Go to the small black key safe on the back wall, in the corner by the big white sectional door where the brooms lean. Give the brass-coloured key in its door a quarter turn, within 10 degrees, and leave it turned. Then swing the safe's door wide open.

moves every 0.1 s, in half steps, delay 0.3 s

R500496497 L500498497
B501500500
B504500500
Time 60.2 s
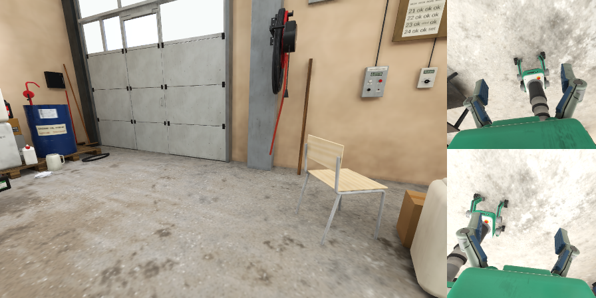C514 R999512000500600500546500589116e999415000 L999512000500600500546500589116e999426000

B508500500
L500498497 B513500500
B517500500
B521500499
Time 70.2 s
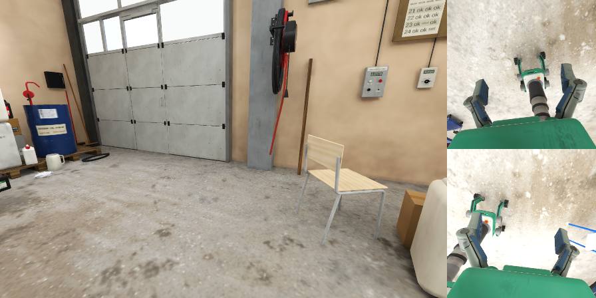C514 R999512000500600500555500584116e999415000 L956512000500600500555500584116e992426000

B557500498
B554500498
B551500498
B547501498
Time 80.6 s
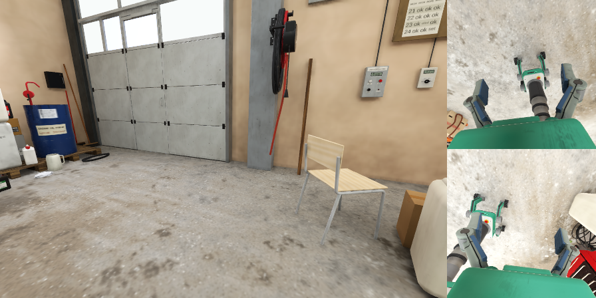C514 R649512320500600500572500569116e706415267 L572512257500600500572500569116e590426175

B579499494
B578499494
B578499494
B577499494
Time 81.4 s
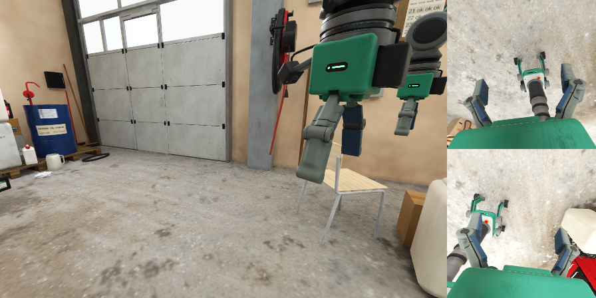C514 R610512370500600500574500567116e665415314 L531512309500600500574500567116e546426227

B568499495
B566500495
B564500495
B561500495
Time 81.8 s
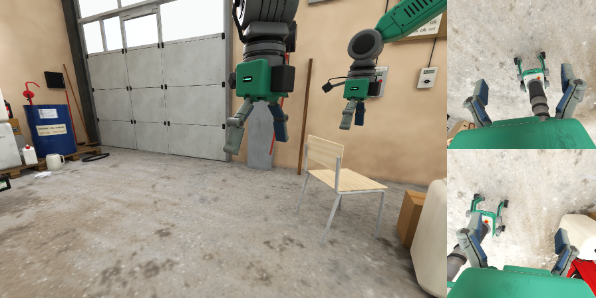C514 R593512392500600500576500566116e647415336 L513512333500600500575500566116e527426251

B557499496
B554499496
B551499496
B548500496
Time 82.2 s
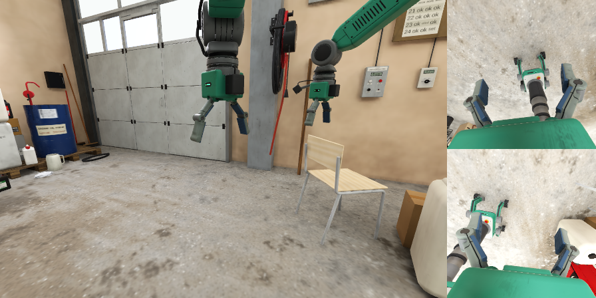C514 R578512412500600500576500564116e631415356 L497512354500600500576500565116e510426272

B545500497
B541500497
B537499497
B533499497
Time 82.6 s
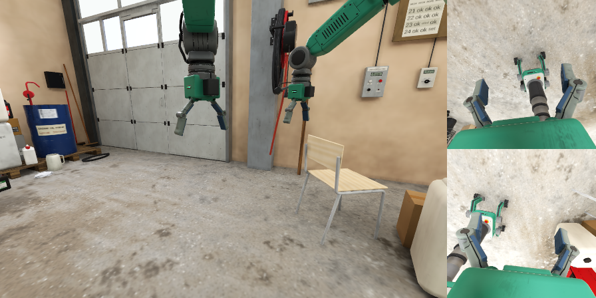C514 R567512429500600500577500564116e619415372 L485512371500600500577500564116e496426290

B529499498
B524500498
B520500498
B517500499
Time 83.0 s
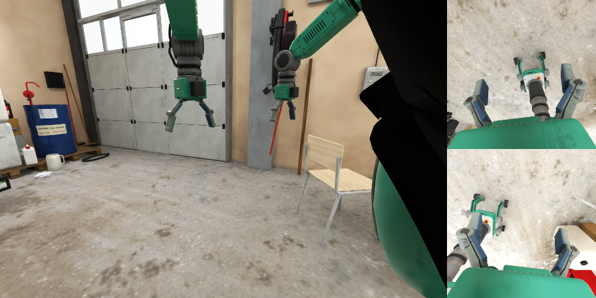C514 R559512440500600500578500563116e610415384 L477512384500600500578500563116e486426303

B513500499
B508500499
hold
B502500500
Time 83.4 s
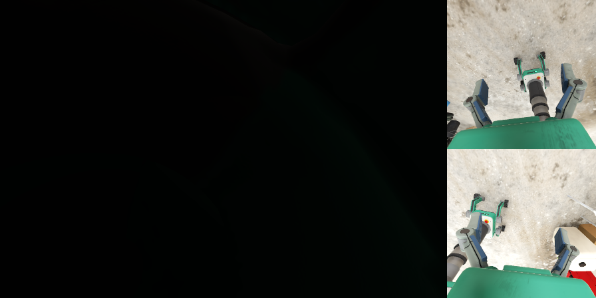C514 R554512447500600500578500563116e604415391 L472512390500600500578500563116e481426310

B505500500
B509500500
B513500500
B518500500
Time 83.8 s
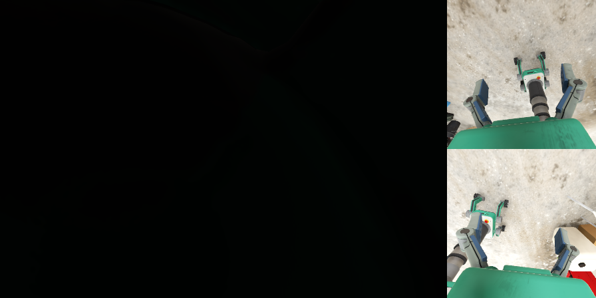C514 R554512448500600500578500563116e603415393 L471512392500600500578500563116e480426312

B522500500
B526500500
B530499500
B534499499
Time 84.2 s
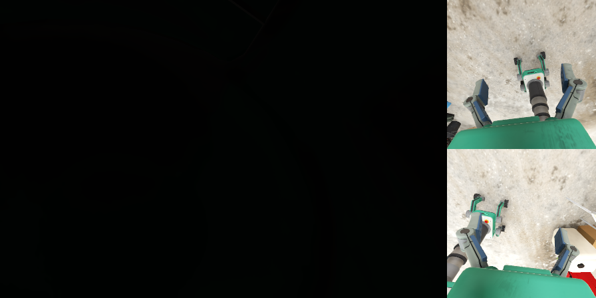C514 R550512453500600500578500563116e600415397 L467512396500600500578500563116e476426316

B538499499
B541500500
B545500500
B549500499
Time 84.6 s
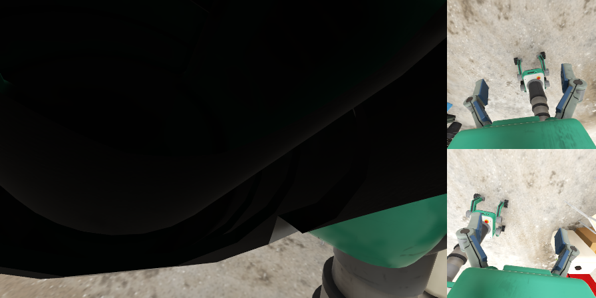C514 R542512463500600500578500562116e593415406 L460512407500600500578500562116e469426326

B552499499
B555499499
B558499500
B561499500
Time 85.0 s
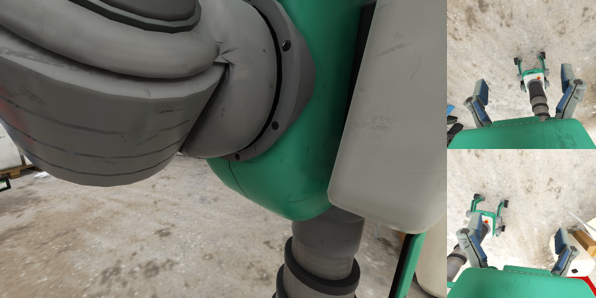C514 R531512478500600500578500562116e581415420 L448512422500600500578500562116e458426340

B564499499
B567500499
B568500499
B570499499
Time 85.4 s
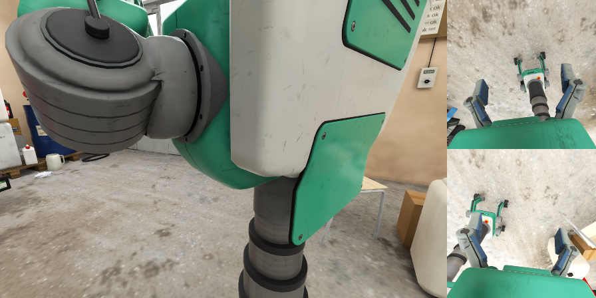C514 R516512497500600500578500562116e567415439 L433512441500600500578500562116e443426359

B573499499
B575499499
B576499499
B577499499
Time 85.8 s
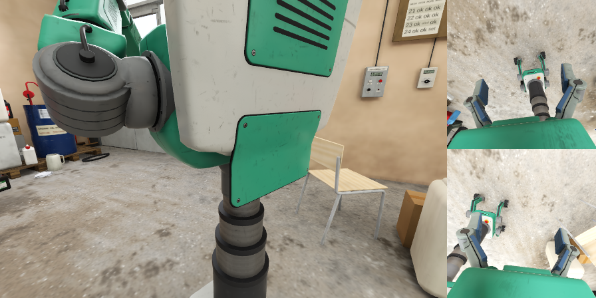C514 R499512520500600500578500562116e550415461 L416512464500600500578500562116e426426382

B578499499
B579499499
B579499499
B580499499
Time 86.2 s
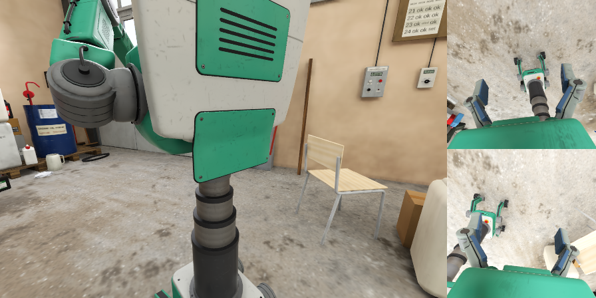C514 R480512545500600500579500562116e531415486 L397512490500600500579500562116e407426407

B580499499
B580499499
B579499499
B579499500
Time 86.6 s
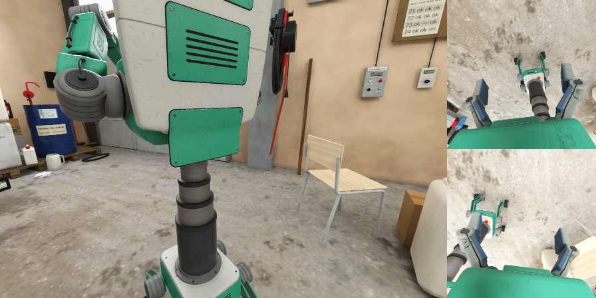C514 R460512571500600500579500562116e511415512 L377512516500600500579500562116e387426433

B578499500
B577499499
B576499499
B574499499
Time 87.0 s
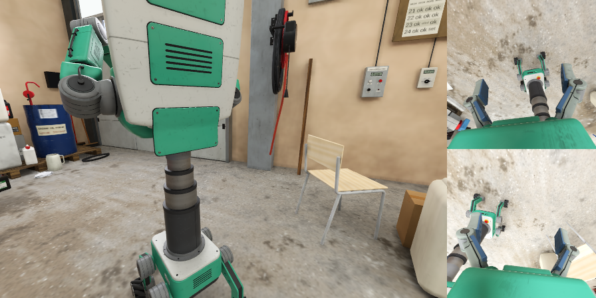C514 R441512598500600500579500561116e492415538 L357512542500600500579500562116e367426460

B572499499
B571500499
B569500499
B566499499
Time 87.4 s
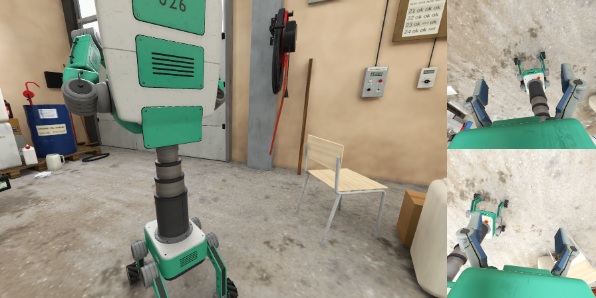C514 R422512623500600500579500561116e473415563 L339512568500600500579500561116e348426485

B563499499
B561499500
B558499500
B555499499
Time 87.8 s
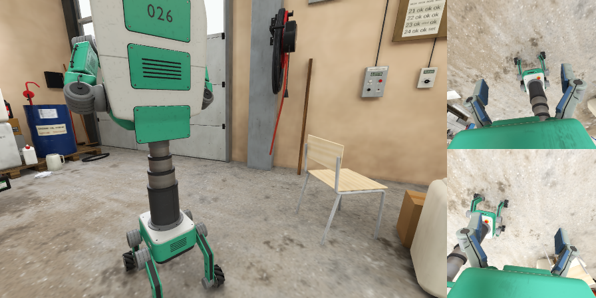C514 R405512645500600500579500561116e456415586 L322512590500600500579500561116e330426508

B552500499
B549500499
B545500500
B542499500
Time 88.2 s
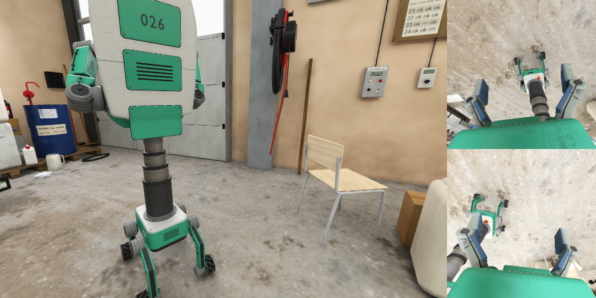C514 R391512664500600500579500561116e441415605 L308512610500600500579500561116e316426528

B538499500
B534499499
B530500499
B526500500
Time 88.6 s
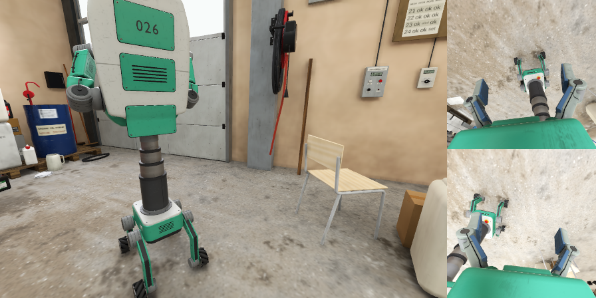C514 R380512679500600500579500561116e430415621 L297512624500600500579500561116e304426543

B522500500
B518500500
B513500500
B509500500
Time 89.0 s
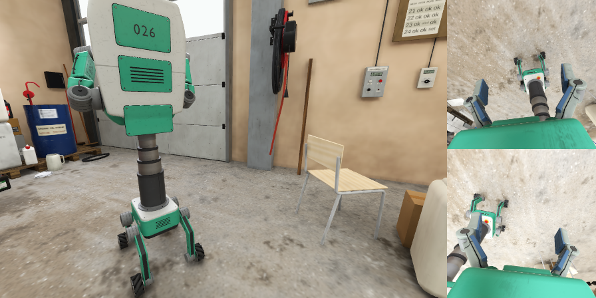C514 R373512689500600500579500561116e422415631 L290512634500600500579500561116e297426554

hold
B503500500
B504500500
B508500500
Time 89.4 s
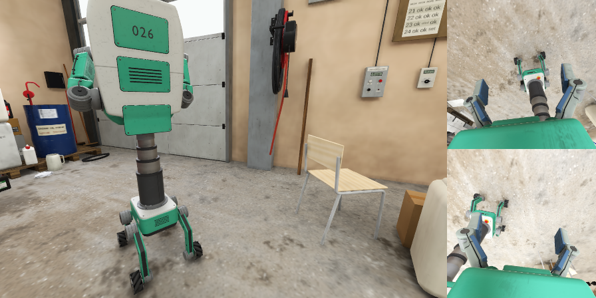C514 R370512693500600500580500561116e419415636 L286512638500600500579500561116e293426558

B511500500
B516499501
B520499501
B525500501
